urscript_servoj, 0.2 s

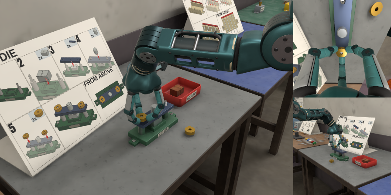R joints -34 9 79 -32 -63 -124, 439 176 76, 0 0 -100, -97 24 0, 23, tips 0 -21 151, 16 9 150, -17 10 151. Torso joints 828. Base. Camera -129 558 549, 70 -49 -52, -57 -82 0
servoj([-0.5857, 0.1600, 1.3732, -0.5627, -1.0926, -2.1580])
rq_move(215)
set_thumb([0.000, -0.021, 0.151])
set_index([0.016, 0.009, 0.150])
set_middle([-0.017, 0.010, 0.151])
set_torso([0.828])
set_base([0.000, 0.000, 0.0000])

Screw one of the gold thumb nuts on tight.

servoj([-0.6237, 0.2513, 1.2491, -0.6877, -1.3528, -1.7226])
rq_move(241)
set_thumb([0.000, 0.007, 0.135])
set_index([-0.014, -0.008, 0.128])
set_middle([0.016, -0.010, 0.126])
set_base([0.000, 0.000, -0.0003])
